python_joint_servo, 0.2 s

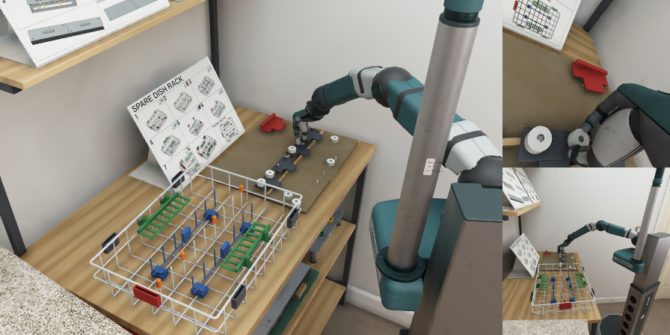R joints -26 75 52 18 1, 730 344 47, -3 0 -100, 90 43 -3, 10, tips 16 29 124, 16 65 125, 7 44 63. Torso joints 751. Base. Camera -762 406 998, 81 6 -58, 7 -100 0
arm.servo_j([-0.454, 1.303, 0.903, 0.316, 0.015])
arm.gripper.move(0.010)
arm.move_thumb(0.016, 0.029, 0.124)
arm.move_index(0.016, 0.065, 0.125)
arm.move_middle(0.007, 0.044, 0.063)
torso.move(0.751)
base.move(0.000, 0.000, 0.000)

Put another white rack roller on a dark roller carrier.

arm.servo_j([-0.454, 1.307, 0.900, 0.316, 0.015])
arm.gripper.move(0.000)
arm.move_thumb(0.016, 0.036, 0.122)
arm.move_index(0.017, 0.059, 0.123)
arm.move_middle(0.007, 0.044, 0.062)
